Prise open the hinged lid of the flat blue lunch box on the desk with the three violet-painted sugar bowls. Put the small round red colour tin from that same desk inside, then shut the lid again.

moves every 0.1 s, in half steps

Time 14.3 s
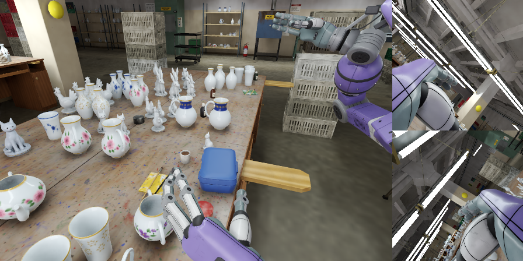C527 R566501426402483495497488599096t515488623i521606624m504606625r487607622e644573437 L507558315494492600591541508096t515512623i521394624m504394625r487393622e570631242

Lr500501500
R497510503504498496500t500506501i500494501m500494500r500494500 L501504507497502503500t500496501i500505501m500505500r500505500
R491524505510496491500t500511501i500489501m500488500r500488500 L504510516490504507500r500505500
R485540511516494485500t500511501i500488501m500488500r500488500 L503516527481504512500t500496501i500505501m500505500r500505500
R482552516522494480500t500512500i500488500m500488500r500488500 L506520536474506516500t500495501m500501500r500503500
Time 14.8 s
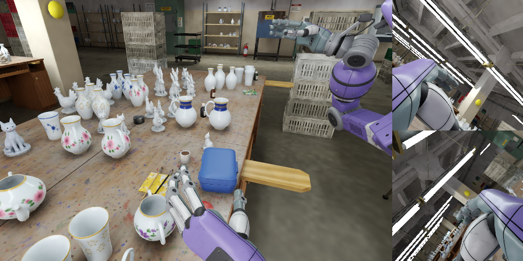C527 R564508428401492490492479597080t515499624i521593626m504594625r488594622e640580437 L508561320497502600588547501093t515508624i521400625m504399625r488399622e568629239

R481560515525492477500t500512500i500489500m500488500r500488500 L507524540472508517500t500491502i500505501m500501500
R483566508526492476500t500505500i500499500m500499500r500495500 L508524541472510517500t500498500i500501500
R484572506526492476500t501516500i500492500m500495500r500495500 L510524543471510519500t500495501i500502500m500502500
R484570504525492477500t500503500i500497500m500496500 L508524541471508519500t500492501i500504501m500504500
R484570504525492477500t500510500i500494500 L508526541471508519500t500503499i500498499m500501500
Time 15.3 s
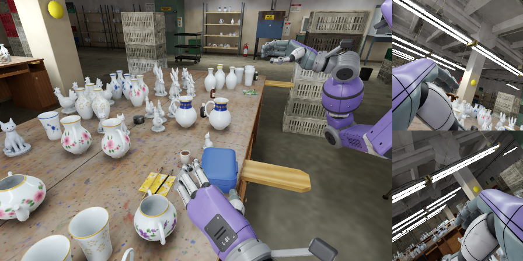C527 R559527430403517484478459589055t515514625i521582626m504584625r488584622e639597431 L511568331503529596578559480080t515498626i521405626m504402625r488400622e560622235

R483574502526492476500t499496500i500501500 L508526541471508519500i500497499
R484572501525490474500i500501500e514536479 L508524541471508519500
R485574498525490474500 L510526543471510519500
R486574497526492476500 L510526543472510517500
R485576495526492476500 L510524543471508519500
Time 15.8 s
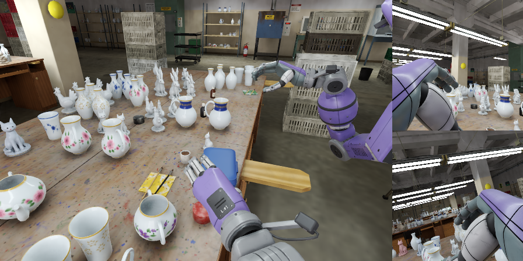C527 R555549429411543484460446574057t515511625i521583626m504583625r488584622e644607426 L513577343503554584564563457089t515505624i521401625m504401625r488400622e551615237

R485574495526492476500 L511524544471508519500
R485574495524492476500 L511524544471508519500
R485574492524490476500 L511526544471508519500
R486574494526490476500 L509526546471508519500
R486574494526492476500e517506492 L509526546472508517500
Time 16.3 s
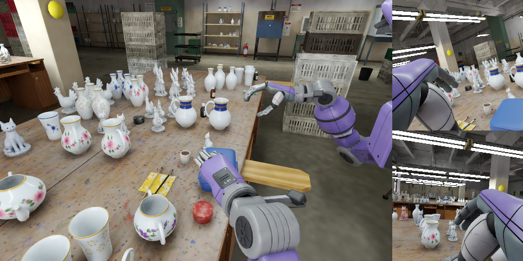C527 R552570428425566490442442556057t515511625i521583626m504583625r488584622e651610422 L516585354498575566549559436089t515505624i521401625m504401625r488400622e542609247

R485576492526492476500 L511526544471510519500
R485576492526492476500 L510528543471510519500
R486576491526492478500 L508528541471508519500
R486582491526492478500 L508532541471508519500
R486584491525494483500 L504534540471508519500
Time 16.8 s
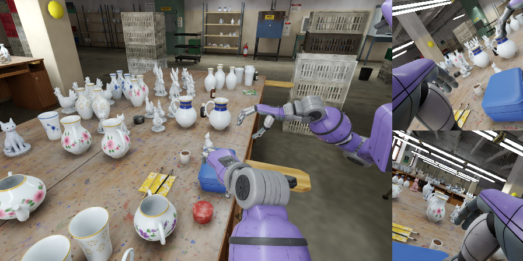C527 R548592426441581504426444537057t515511625i521583626m504583625r488584622e656610420 L518594365488589544534545418089t515505624i521401625m504401625r488400622e534603259

R489580491523496490500e514524477 L501536537471508519500
R492576488520498495500e514536465 L501540534471508519500
R496572487517500501500e519542455 L497548530472510517500
R499566487514500506500e524546443 L489554524472510517500
R501564486512502510500e525550433 L484560518472508517500
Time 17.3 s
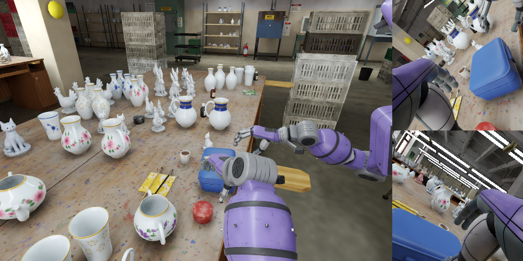C527 R547612424441579517426439527057t515511625i521583626m504583625r488584622e660619410 L516607372475595520520526405089t515505624i521401625m504401625r488400622e531598270

R503564486511502515500e527548423 L481562512474508519500
R503558486509502516500e524542426 L484552506480506513500
R502548487507502513500e517532436 L487536504487504509500
R500530492505502509500e509520456 L494522503493502507500
R500514497 L499508501497502503500
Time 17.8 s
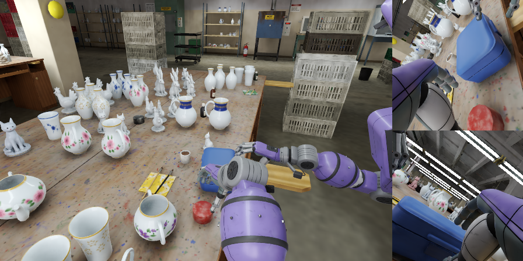C527 R547624421433571524433429523057t515511625i521583626m504583625r488584622e666629393 L512617373466594508514513402089t515505624i521401625m504401625r488400622e531598275

hold
L500500500500500500500
hold
hold
R497502500501500504500 L500512500
R493506501502500511500e494516473 L496532498
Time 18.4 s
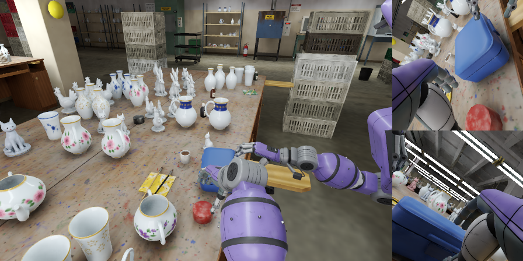C527 R546624421432569524435427523057t515511625i521583626m504583625r488584622e666629392 L512619373466594508513513402089t515505624i521401625m504401625r488400622e532598274

R489510502505500517500 L493546498
R486512502508500520500 L490548498
R480512502506500519500 L489548500
R476510503505500514500 L487544501500502500500
R474506505 L486538502
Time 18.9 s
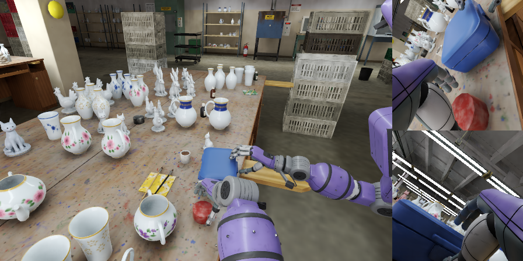C527 R542626422422557527446418519057t515511625i521583626m504583625r488584622e662634384 L509631373466594508513513402089t515505624i521401625m504401625r488400622e534603273

R476502506 L487532504
R483500505 L493522504
hold
R500500500
Rt501500500 L500500500
Lt500499500i500501500m500501500
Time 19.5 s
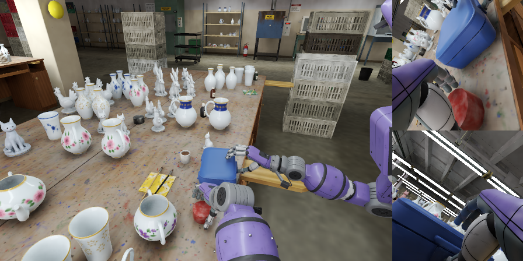C527 R538626423422556527447417518058t515511625i521583626m504583625r488584622e658635385 L508636374466594508513513402089t515505624i521401625m504401625r488400622e535605273

R500496500 Lt500494500i500506500m500505500r500505500
R499490501501498501500 L500498500
R499484501 Lt500495500i500506500m500505500r500505500
R500480500 L500498500t500495500i500506500m500505500r500505500
R500474500499500499500t500501500 Lt500495500i500506500m500505500r500505500
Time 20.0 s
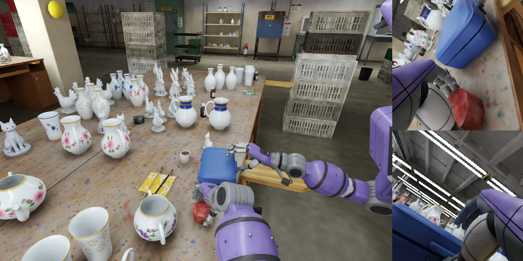C527 R538623423422556527447417518059t515510625i521583626m504583625r488584622e658635387 L508635374466594508513513402073t515497624i521411625m504409625r488408622e535605273

R499470501497500497500 Lt500495500i500506500m500505500r500505500
R494462503496498496500 Lt500495500i500506500m500505500r500505500
R489454502495496494500e479492533 Lt500495500i500506500m500505500r500505500
R480448505492494488500 Lt499500500i500501500m500505500r500505500
R471444507487490482500 Lm500505500r500505500
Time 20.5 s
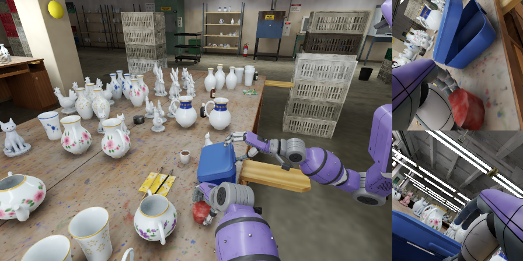C527 R535612423424562522442421520058t515510625i521583626m504583625r488584622e653632395 L508635374466594508513513402065t515495624i521415625m504415625r488415622e535605273

R461440508481488477500e445444605 Lt500495500i500503500m499500500r500505500
R454444509481490474500e437424612 Lt501487500i500506500m500501500
R444454510480492472500t500502499e427418597 Lt501482500i500508500m500502500
R433466513479492471500e416412583 Li500509500
R426478514480492469500t500501500e408420560 Li499510499m500505499r500501500
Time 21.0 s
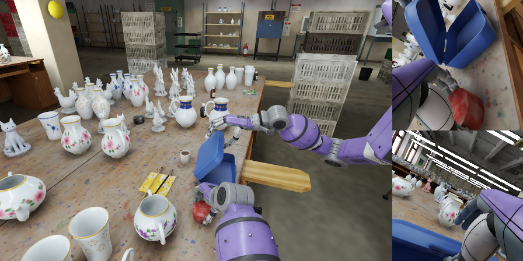C527 R520600426444583500420446527056t515512624i521583626m504583625r488584622e634613422 L508635374466594508513513402063t515492625i521415625m504414626r488420622e535605273

R423490517480496469500t500499501e397442530 Li499511499m500506499
R426498514480496469500e392460507 L500486500r500501500
R427504510481496471500 L500466500
R433506507484496474500 L500440500
R440508506484498477500 L500422500
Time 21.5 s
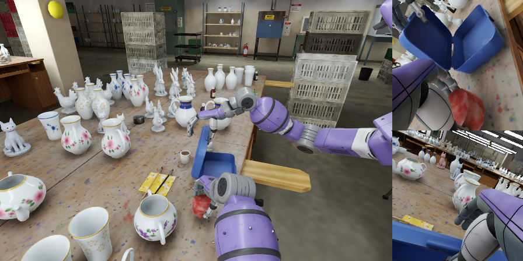C527 R502600429469594483408475531058t515511625i521583626m504583625r488584622e607600425 L508626374466594508513513402063t515493625i521416625m504415625r488420622e534602274

R449510504485498481500 L500414500e478454509
R456510502491498487500 L500420500e481454509
R466510501493498493500 L500434500
R477508502496500496500 L500454500
R486506502 L500472500
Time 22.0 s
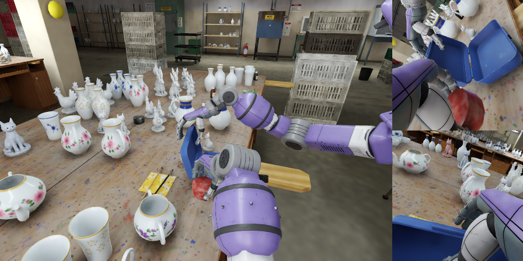C527 R494602429479594475406487531058t515511625i521583626m504583625r488584622e593593421 L508610374466594508513513402062t515493625i521416625m504415625r488420622e529592276

R493502501
R499502499500500500500 L500498500
hold
R500500500
L505504517500498500500
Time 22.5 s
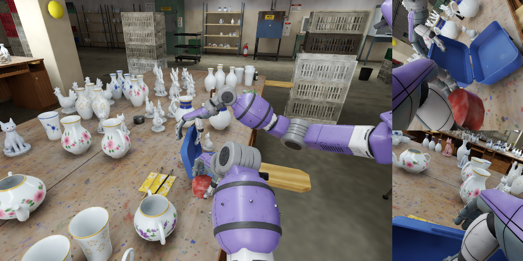C527 R493603430479594475406487532058t515511625i521583626m504583625r488584622e592592420 L508608374466594508513513402062t515493625i521416625m504415625r488420622e529592276

L515508543500494500500
L524512570500492500500
L529516590500490500500
L533518600500488500500
L535518603501488501500e527476595
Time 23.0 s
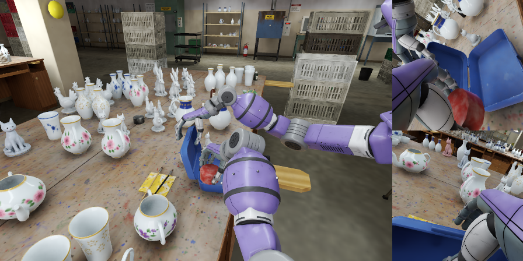C527 R493603430479595475406487532058t515511625i521583626m504583625r488584622e592592420 L515612396466594504522512403062t515493625i521416625m504415625r488420622e534592296

L537518602501490501500e525452589
L534520602501490501500e532440590
L530530589501490501500e539448584
L525546575501492501500e544462574
L515560549503494500500e536488548
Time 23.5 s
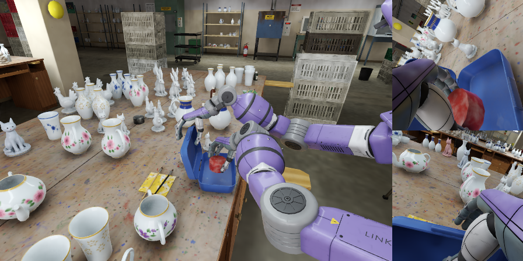C527 R493603430479594475406487532058t515511625i521583626m504583625r488584622e592592420 L523622419465594501530512405062t515493625i521416625m504415625r488420622e544579319

L506568521e523518522
L501566504e512530508
L499550499
L500526500500500500500
L500510500
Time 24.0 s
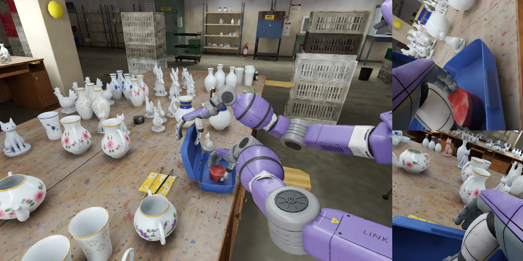C527 R493603430479594475406487532058t515511625i521583626m504583625r488584622e592592420 L523634421465594502531513406062t515493625i521416625m504415625r488420622e548584322

L500502500
hold
Lt501485499i499509500m501504500
Lt500493500i500504500m501502500
Lt500501500i501500500m499500500
L500498500i500499500m500499500r500499500
Lt500502500i500499500m500498500r500498500
Lt500502500i499498500m500498500r500497500
L499498499t500503500i500497500m500497500r500496500
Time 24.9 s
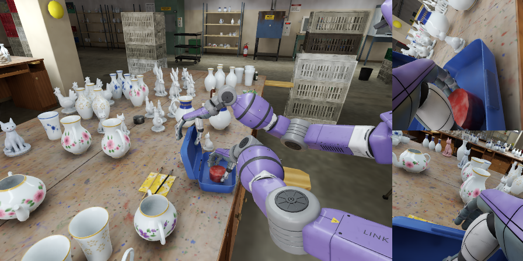C527 R493603430479594475406487532058t515511625i521583626m504583625r488584622e592592420 L524634421465594501531513406067t515495625i521413625m504413626r488419622e548584322

L499482499t500508500i500490500m500491500r500486500
L500458500t500513499i500486500m500486500r500480500
L500434497t500514499i500485499m500484500r500481500
L499414493
L497416470r500494500e466450472
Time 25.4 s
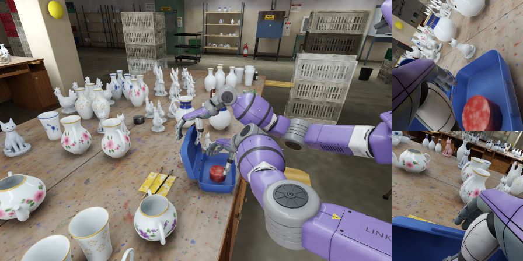C527 R493603430479594475406487532058t515511625i521583626m504583625r488584622e592592420 L523620420465594502531513406096t515511623i521395624m503395626r488396622e545577321

L495432439e446444438
L492452412r500499500e438458415
L491474399e444490407
L492484393
L492488393
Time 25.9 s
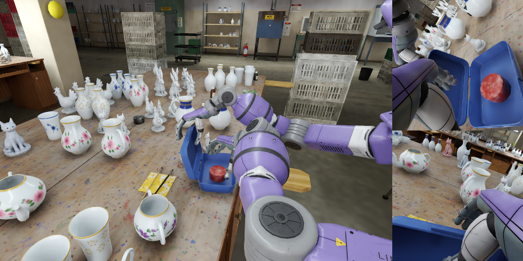C527 R493603430479594475406487532058t515511625i521583626m504583625r488584622e592593420 L521608397465593502531514406096t515512623i521394624m503393626r488393622e530570299

L492488396
L493490398
L494492416e485494419
L494492437e491490440
L496496463
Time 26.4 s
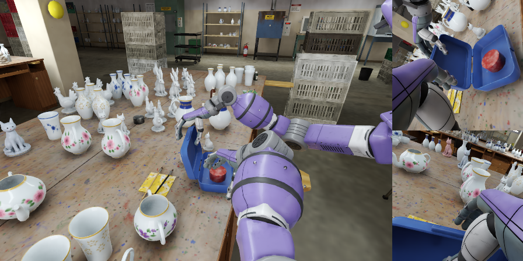C527 R493602430479594475406487532058t515511625i521583626m504583625r488584622e592592420 L520605374465594502531514406096t515512623i521394624m503393626r488393622e525569277

L499500484
hold
hold
hold
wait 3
R508496500503500503500
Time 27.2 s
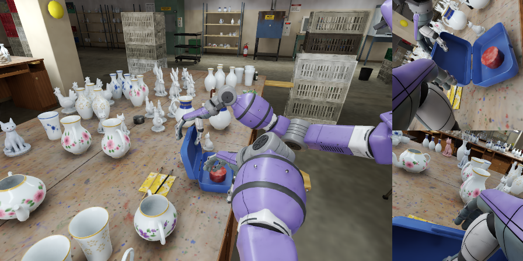C527 R493603430479594475406487532058t515511625i521583626m504583625r488584622e592593420 L519605371465594502531513406096t515512623i521394624m503393626r488393622e524569275

R517494501504502504500
R528492498507502507500
R537490496509502510500
R547492492511502515500e560530515
R556496490513502518500e574536516
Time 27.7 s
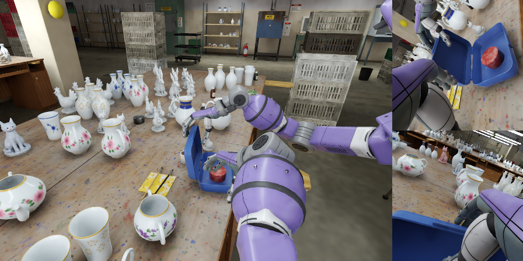C527 R501600429470594483408477532058t515511625i521583626m504583625r488584622e603598424 L519605372465594502531513406096t515512623i521394624m503393626r488393622e524569275

R561502490515502522500e588534516
R564506490516502523500e597532514
R566510489517502525500e603530506
R566520489517502528500e605532496
R564526487519504529500e605540482
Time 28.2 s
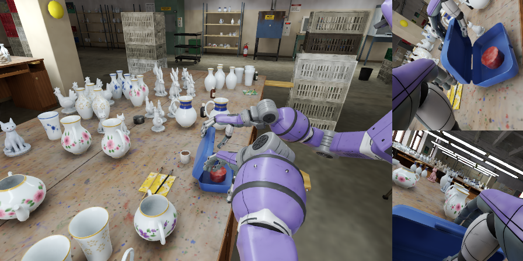C527 R518602427448586499418451528058t515511625i521583626m504583625r488584622e630607426 L519605372465594502531513406096t515512623i521394624m503393626r488393622e524569275

R561532487521506529500e595550461
R557540488522508526500
R551544491519510523500
R546548491518510519500e556574410
R540546493515510513500e536578394
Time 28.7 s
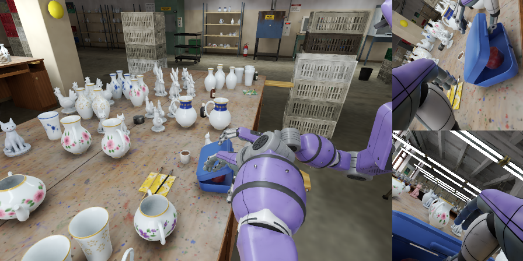C527 R532611424430570518434428522058t515510625i521583626m504583625r488584622e652623410 L519605372465594502531513406096t515512623i521394624m503393626r488393622e524569275

R531546496509508510500e524566396
R524542497507506507500e520542419
R517540498504504507500e521522446
R513534499503502506500e518510467
R507530499e512506478
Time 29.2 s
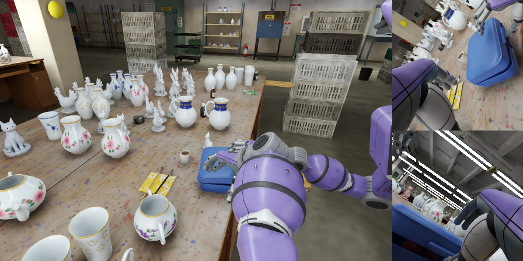C527 R539622423426562525441422520058t515510625i521583626m504583625r488584622e658633391 L519605372465594502531513406096t515512623i521394624m503393626r488393622e524569275

R503526500501500501500t500501499e508504485
R500520500e505502490
R500514500
R500508500t500499500
hold
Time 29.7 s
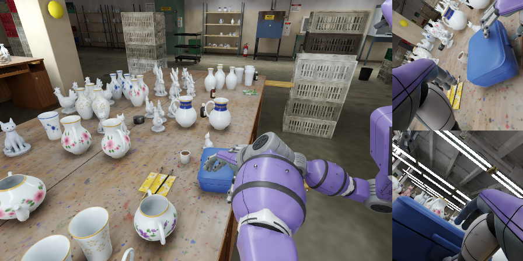C527 R539626423426562526442421520057t515511624i521583626m504583625r488584622e659634388 L519605372465594502531513406096t515512623i521394624m503393626r488393622e524569275

hold
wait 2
R500502500
R500508500
R501512499
R501510499
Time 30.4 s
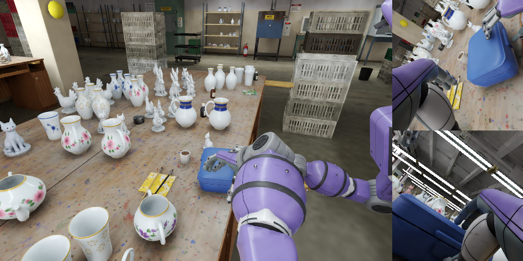C527 R539628423426562526442421520058t515510624i521584626m504583625r488584622e659634387 L519605372465594502531513406096t515512623i521394624m503393626r488393622e524569275

R500510500
R500512500i500499500
R500500500
Ri500497500
Rm500497499
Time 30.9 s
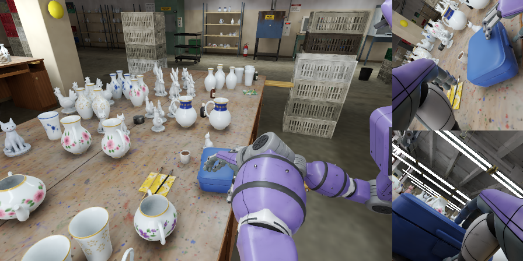C527 R539628423426562526442421520059t515510624i521584625m504583625r488584622e659634387 L519605372465594502531513406096t515512623i521394624m503393626r488393622e524569275

Ri500497499
Rm500498500
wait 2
R517490495497500497500t500499500i500499500m500499500r500502500
R533476494495498491500t500493500i500506501m500506500r500507500
R532456508489496485500t500488500i500513501m500513500r500513500
R524440526482492481500t500484500i500516500m500518500r500513500
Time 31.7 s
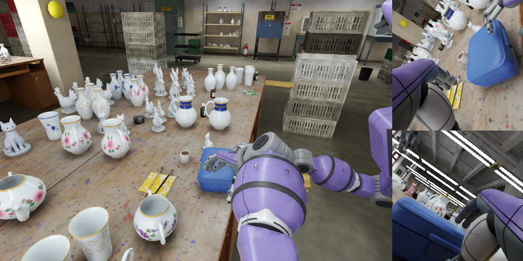C527 R544623423429567522437426522071t515504624i521589626m504589625r488591622e664630392 L519605371465594502531513406096t515512623i521394624m503393626r488393622e524569275

R515432540480490478500t500484499i500516499m500517500r500512500
R511428544478488476500r500508500
R508432544480488478500i500505499r500507500e508372612
R507438540481490482500r500505500e502378585
R503450530485492487500
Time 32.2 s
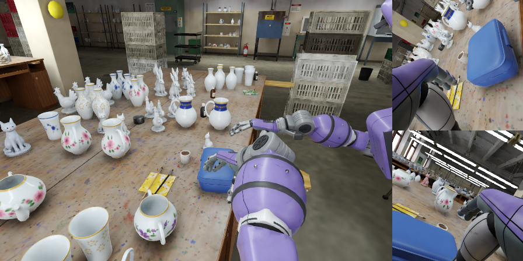C527 R548606433443582501421445528096t515488623i521605624m504606625r487606622e667601422 L519605372465594502531513406096t515512623i521394624m503393626r488393622e524569275

R502464520491496490500
R501484510496498496500
hold
R500500500500500500500
hold
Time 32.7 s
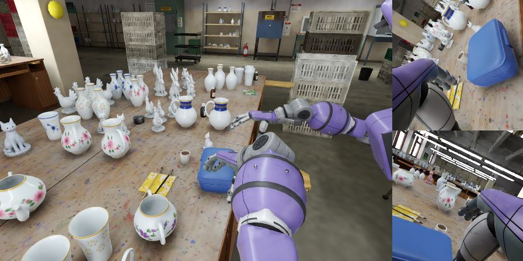C527 R549601436447585496418450528096t515488623i521605624m504606625r487607622e666594425 L519605372465594502531513406096t515512623i521394624m503393626r488393622e524569275

hold
hold
hold
hold
hold
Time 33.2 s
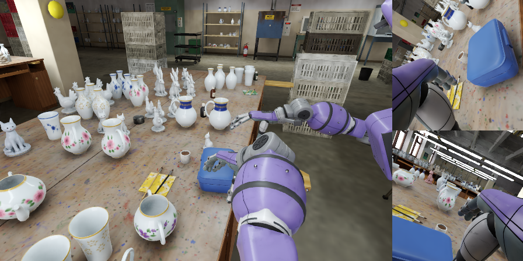C527 R549601436447585496418450528096t515488623i521605624m504606625r487607622e666594425 L519605372465594502531513406096t515512623i521394624m503393626r488393622e524569275

hold
hold
hold
hold
hold
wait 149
done
